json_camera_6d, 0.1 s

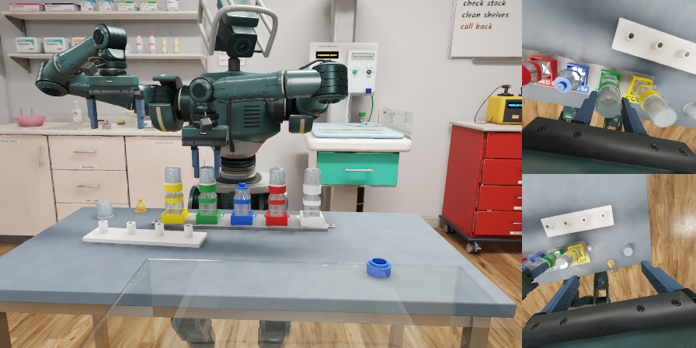R -366 -127 968, 0 98 22, -100 -1 5, 110. L -139 -2 975, 0 97 23, -100 -1 7, 42. Base. Camera 354, 1 -98 -22
{"right": {"position": [-0.366, -0.127, 0.968], "rotation": [-0.054, 0.220, -0.974, -0.999, -0.012, 0.053], "gripper": 0.110}, "left": {"position": [-0.139, -0.002, 0.975], "rotation": [-0.068, 0.229, -0.971, -0.998, -0.015, 0.066], "gripper": 0.042}, "base": [0.000, 0.000, 0.000]}

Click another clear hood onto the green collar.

{"right": {"position": [-0.366, -0.128, 0.968], "rotation": [-0.054, 0.220, -0.974, -0.999, -0.012, 0.053], "gripper": 0.110}, "left": {"position": [-0.139, -0.013, 0.973], "rotation": [-0.067, 0.227, -0.971, -0.998, -0.015, 0.066], "gripper": 0.032}, "base": [0.000, 0.000, 0.000]}
